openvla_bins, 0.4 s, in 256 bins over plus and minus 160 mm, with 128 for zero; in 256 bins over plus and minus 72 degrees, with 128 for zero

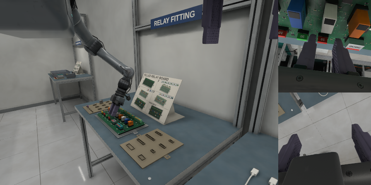R 145 -86 212, 4 96 28, 34 25 -91, 94. L -177 138 958, -38 93 -4, 57 20 -79, 31. Base. Camera 443, -4 -96 -28

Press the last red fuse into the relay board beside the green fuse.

128 128 128 128 128 128 255 147 75 89 127 128 128 230 128 128 128
